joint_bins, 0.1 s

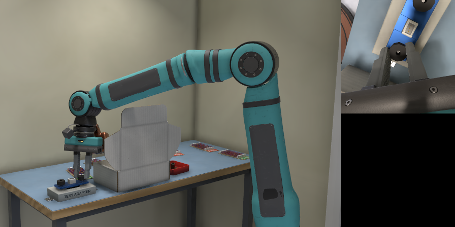R joints 6 4 106 11 71 78, 679 -30 59, 0 17 -98, 100 3 0, 23. Camera 77 1273 498, 23 -96 -17, -97 -24 2

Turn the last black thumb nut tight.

128 128 128 128 128 129 89
